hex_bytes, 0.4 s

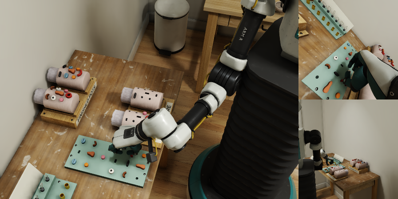R -74 1043 599, -5 100 8, -100 -5 6, 4, tips 17 33 106, 18 61 108, 7 43 74, -10 41 66, -21 39 60. Base. Camera 1107, 1 78 62, 100 -1 0

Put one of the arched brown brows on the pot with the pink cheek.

A7780A98E80B8B576AF68800800800800800800800800800800800800800800800800800800
